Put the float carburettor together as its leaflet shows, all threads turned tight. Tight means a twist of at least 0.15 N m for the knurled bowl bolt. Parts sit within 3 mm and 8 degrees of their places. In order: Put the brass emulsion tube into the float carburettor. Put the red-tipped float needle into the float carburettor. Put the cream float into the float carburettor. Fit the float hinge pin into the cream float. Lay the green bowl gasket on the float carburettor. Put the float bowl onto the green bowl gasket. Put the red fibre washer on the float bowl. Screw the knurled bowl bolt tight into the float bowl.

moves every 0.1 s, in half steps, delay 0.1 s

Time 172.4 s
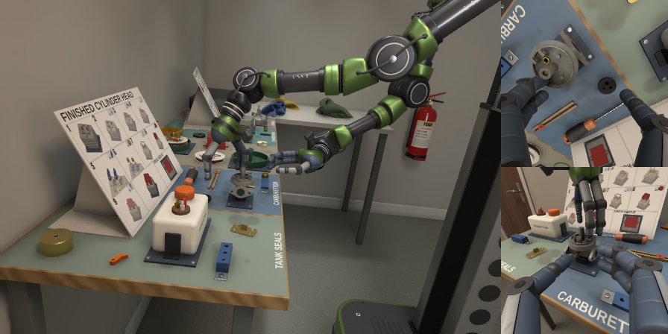C521 R526582482410515459458496590033t500474645i512525647m488524647e638527545 L490583467502600502427503432094t500556646i512446647m488445647e583502458

hold
hold
hold
hold
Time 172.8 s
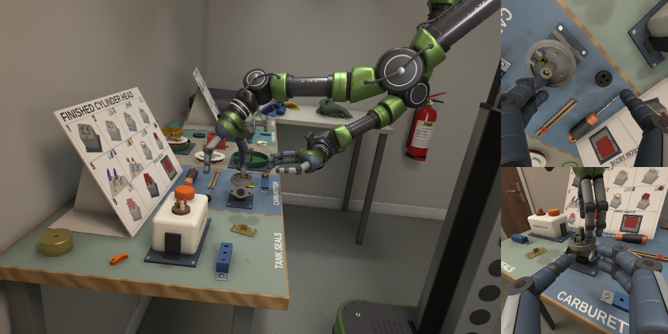C521 R526582483410515459458496590033t500474645i512525647m488524647e638527545 L490581468492599493421490440094t500556646i512445647m488444647e589507458

hold
L503500497500490500500
L503500493500482500500
L503502493500480500500
L503504493500484500500
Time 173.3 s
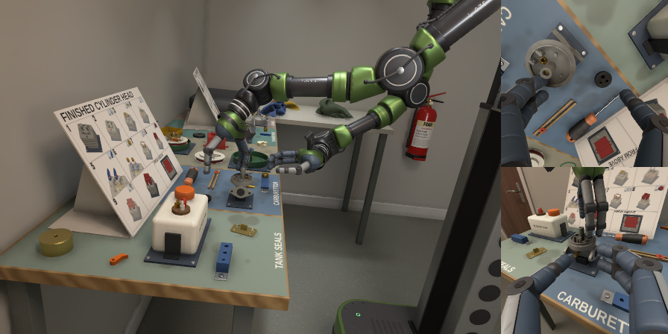C521 R526582482410515459458496590033t500474645i512525647m488524647e638527545 L490581468492599493423489438094t500556646i512445647m488444647e589506459

L503504497
L503504499
hold
L503502499
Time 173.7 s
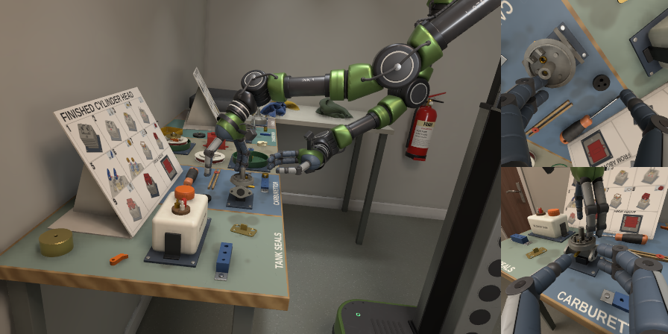C521 R526582483410515459458496590033t500474645i512525647m488524647e638527545 L490582467492599493427489432094t500556646i512445647m488444647e587505459

hold
L503500499500502500500
L500500500500504500500i500499499
L497500501500506500500
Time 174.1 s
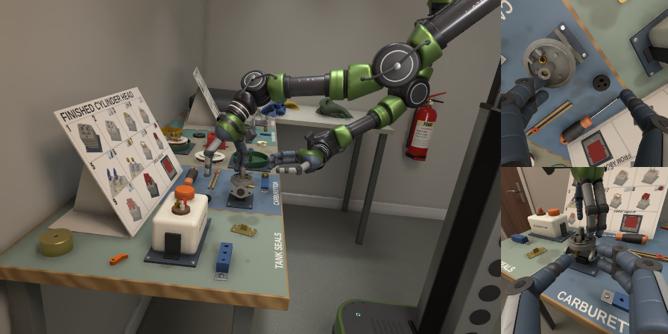C521 R526582483410515459458496590033t500474645i512525647m488524647e638527545 L490582467492599493427490433094t500556646i512445647m488444647e587505459

L496500500499508502500
L496500500499510502500
L496498500499510502500
L496498500500510500500
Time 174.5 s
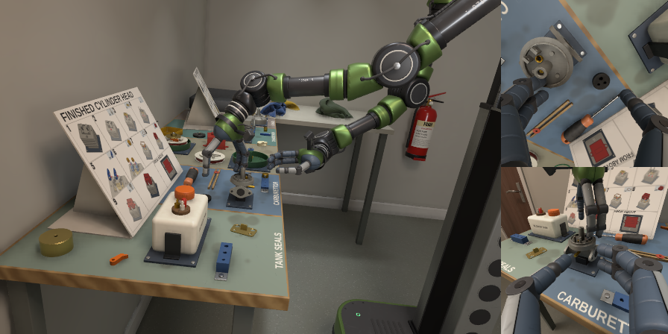C521 R526582483410515459458496590033t500474645i512525647m488524647e638527545 L489583468492599493424489436095t500556646i512444646m488444647e586504459

L496498500500508500500
L496498500500508500500i500501501
hold
L498498499
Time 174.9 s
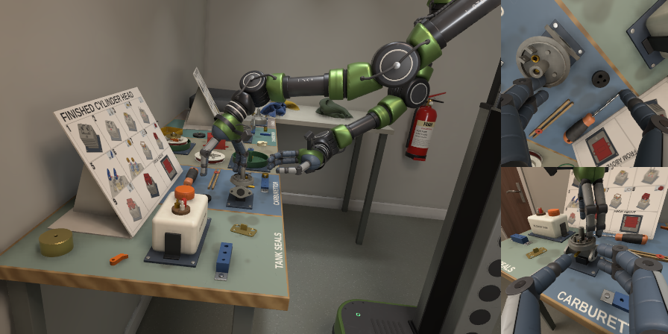C521 R526582483410515459458496590033t500474645i512525647m488524647e638527545 L488583468492599493421490439095t500556646i512443646m488444647e586504459

L499500497i500502501
hold
L501498498
hold
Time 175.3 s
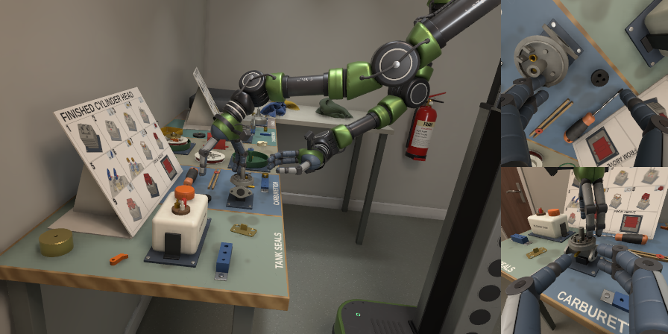C521 R526582483410515459458496590033t500474645i512525647m488524647e638527545 L487582468492599494421490440095t500556646i512443647m488444647e585504459

L503496499i500504501
Li500504500
L505492498499496502500
L505488498499492502500i500501500
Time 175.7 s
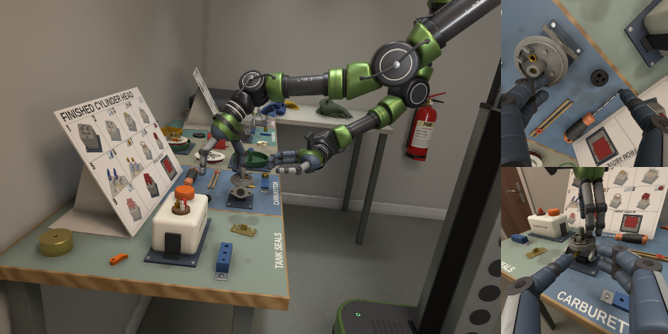C521 R526582483410515459458496590033t500474645i512525647m488524647e638527545 L487582467492599494421490440094t500556646i512446647m488444647e586504459

L508484495499480504500i500499500
L513484494495470507500i500498500
L515482493492460510500
L517482494487456512500
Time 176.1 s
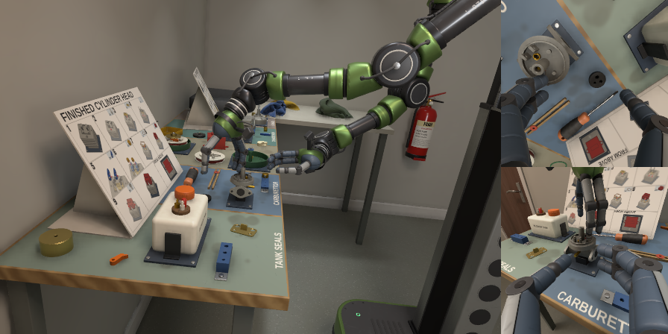C521 R526582482410515459458496590033t500474645i512525647m488524647e638527545 L488580467491599492428487432094t500556646i512445647m488444647e586504459

L517482494485454511500
L517484496483454511500
L517486496486458510500
L514488497486464508500
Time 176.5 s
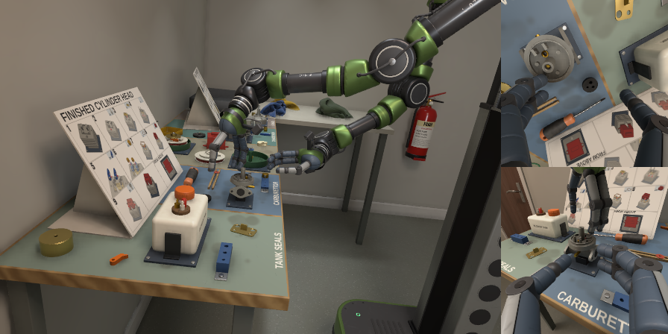C521 R526582483410515459458496590033t500474645i512525647m488524647e638527545 L490578466488598482447478418094t500556646i512445647m488444647e585503462

L512492496490474505500
hold
L505496498497494501500
hold
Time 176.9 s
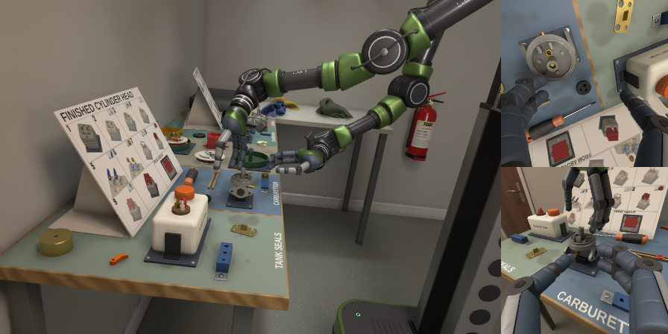C521 R526582483410515459458496590033t500474645i512525647m488524647e638527545 L491577465488596475459472413094t500556646i512445647m488444647e581498466

hold
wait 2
Re502510501 L503496499e501510498
Re509522504 Le508528496
Re517536506 Le512546496
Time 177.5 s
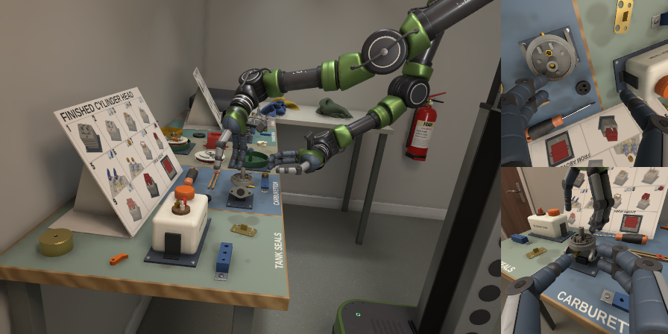C521 R526582483410515459458496590033t500474645i512525647m488524647e638527545 L491577465488596475459472413094t500556646i512445647m488444647e581498466

Re519542507 Le512552496
Re517540506 L504498501e510548497
Le505534498
hold
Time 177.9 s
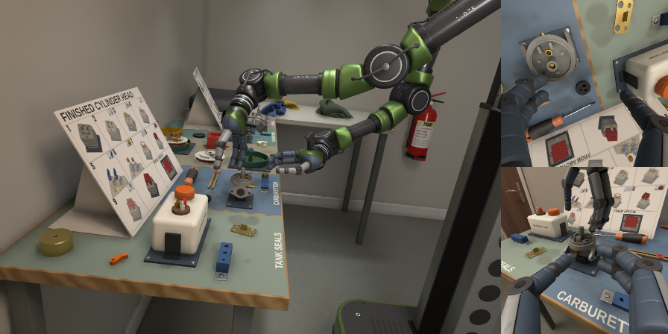C521 R526583483410515459458496590033t500474645i512525647m488524647e641533547 L491577465488596475459472413094t500556646i512445647m488444647e584506465

L503498499
hold
hold
L504498500502498501500
L506496502503496499500t500493500i500505500m500505500
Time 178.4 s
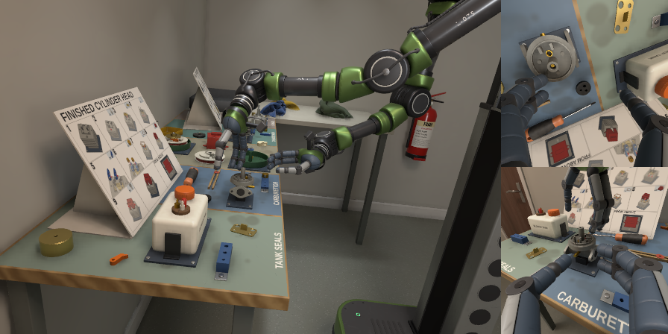C521 R526582483410515459458496590033t500474645i512525647m488524647e642535547 L492577465488596475459472413094t500556646i512445647m488444647e584508464

L507496503505496498500t500497500i500503500m500503500
L507496505505496498500t500496500i500504500m500505500
L507498505505496498500t500496500i500504500m500505500
L509498505505496498500i500504500
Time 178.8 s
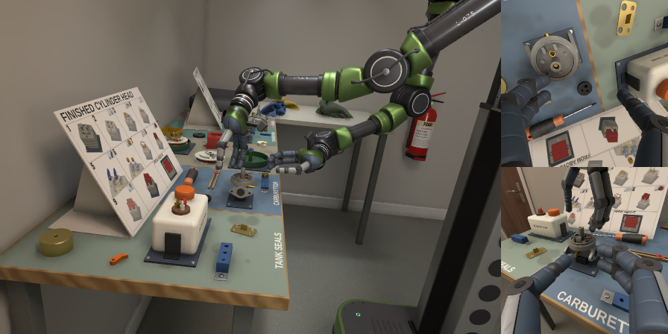C521 R526582483410515459458496590033t500474645i512525647m488524647e642535547 L492577466490597477461475412086t500552646i512449647m488449647e584508464

L509498505505496498500t500496500i500504500m500505500
L509498504505494498500t500496500i500505500m500505500
L509502504507494498500t500496499m500505499
L507506503507494498500t500496497i500505498m500505497
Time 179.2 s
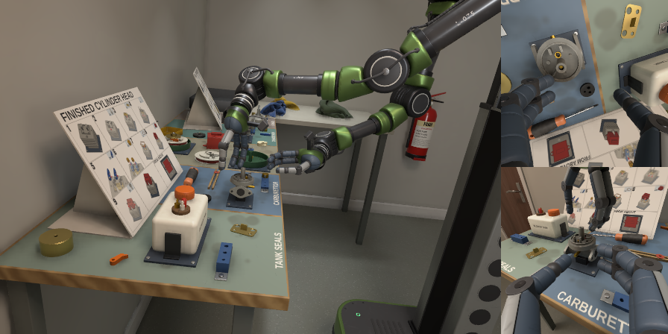C521 R526582483410515459458496590033t500474645i512525647m488524647e642535547 L493577466491597479463478410075t500547646i512454647m488454647e584508464

L507508505505496498500t500495495i500505496m500505494
L509510505505496498500t500495493i500505493m500505493
L509512505505496498500t500495493i500504493m500504493
L509512504507496498500t500495493i500504493m500504493
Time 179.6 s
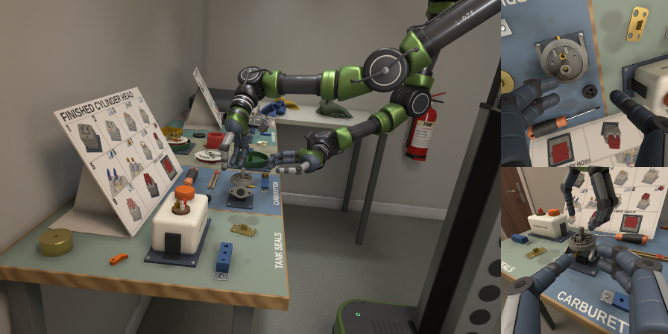C521 R526582483410515459458496590033t500474645i512525647m488524647e642535547 L494579467493598482465481408062t500540640i512461641m488462640e584508464

L507512503507496498500t500495493i500504493m500504494
L507512505507496498500t500493498i500505499m500504499
L509512505505496498500t500485495i500511497m500511497
L509510505505496498500t500496496i500504495m500504496
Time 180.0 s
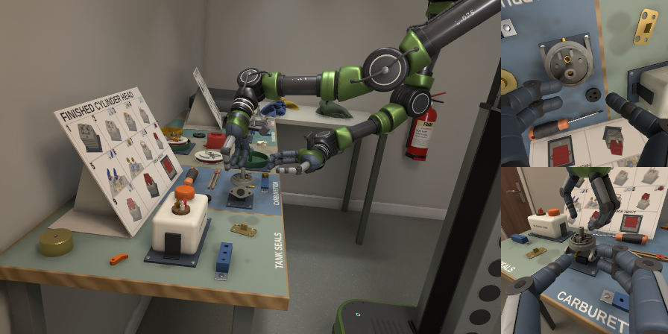C521 R526582483410515459458496590033t500474645i512525647m488524647e642535547 L495580468494599485467484407051t500534633i512466635m488466634e583507464

L509506505505494498500i500501495
L508504507507494498500t500501499i500499497m500501498
L508502507507494498500t500498499i500502499
L508500507505496498500t500493498i500506499m500505499
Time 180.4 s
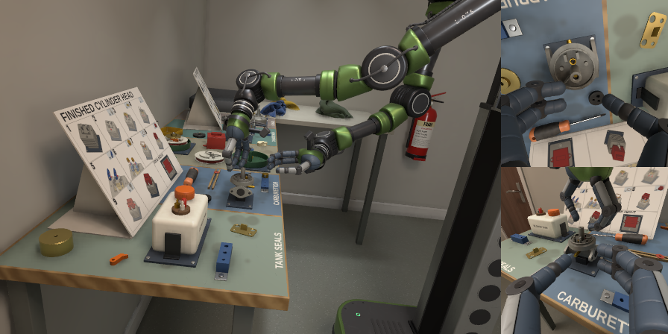C521 R526582483410515459458496590033t500474645i512525647m488524647e642535547 L496582469496599488469487406041t500529629i512470631m488471631e582507464

L508500507505496498500t500496500i500505500m500505500
L508500507505496498500t500496501i500505500m500505500
L508500507507496498500t500497501i500505500m500504500
L508500507507496498500t500498500i500502500m500502500
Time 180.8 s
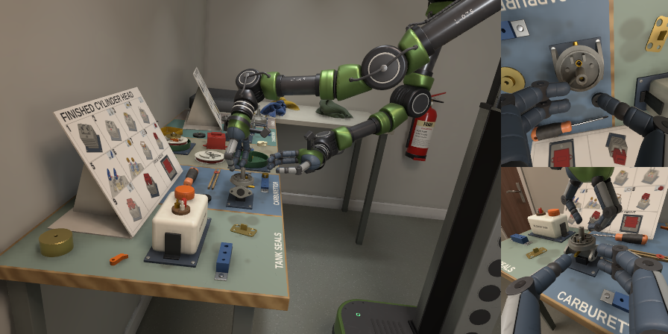C521 R526582483410515459458496590033t500474645i512525647m488524647e642535547 L497583470497600491471491405029t500523629i512476630m488477630e582506464

L508500507507496498500t500491495i500507497m500507497
L508500507507496498500t500495500i500505500m500505500
L506502507505494498500i500504501m500504501
L506502507504494500500t500498503i500503502m500503502
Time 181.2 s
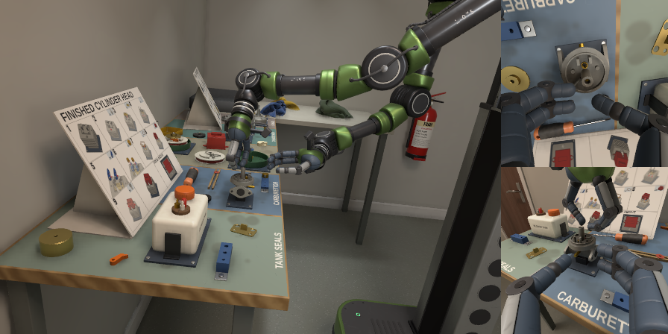C521 R526582483410515459458496590033t500474645i512525647m488524647e642535547 L497583472498600495473495404017t500517628i512482629m488483629e582507464

L506504507504494500500t500497501i500504501m500504501
L508506507507496498500t500495500i500505500m500505500
L508506507507496498500t500495500i500505500m500505500
L508506507t500499499i500501499m500501499
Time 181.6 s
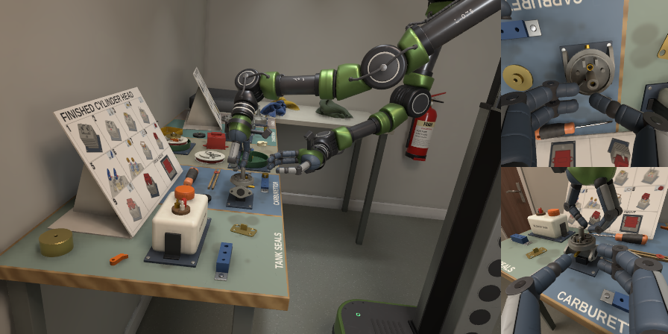C521 R526582483410515459458496590033t500474645i512525647m488524647e642535547 L498584473499600497476497403009t500513629i512486631m488487631e582506464

L507506505502496501500t500494497i500505498m500505498
L505506504499498504500t500499500i500503500m500502500
L504506501t500497499i500503499m500503499
L502504501497500501500t500494497i500505498m500505498
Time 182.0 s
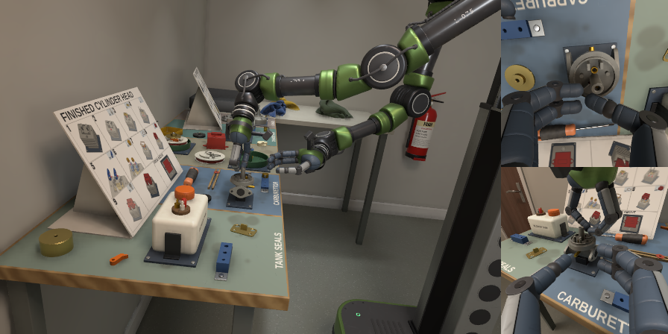C521 R526582483410515459458496590033t500474645i512525647m488524647e642535547 L498585474499600499478498403002t500509628i512490630m488491630e582506464

L503502499t500501501i500500501m500500501
hold
hold
hold
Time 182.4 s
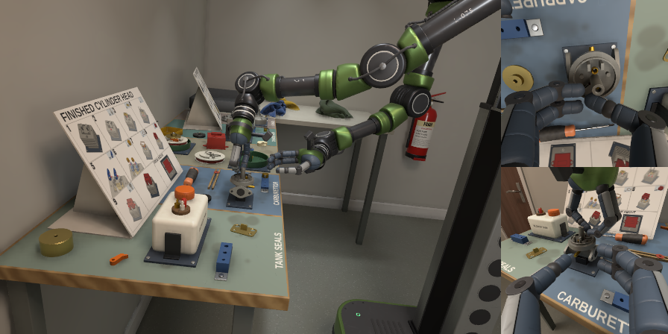C521 R526582483410515459458496590033t500474645i512525647m488524647e642535547 L498586474499600498478497403001t500509629i512491630m488491630e581505464

L504500500
L504502501
L504504501
L504506501
L504506500
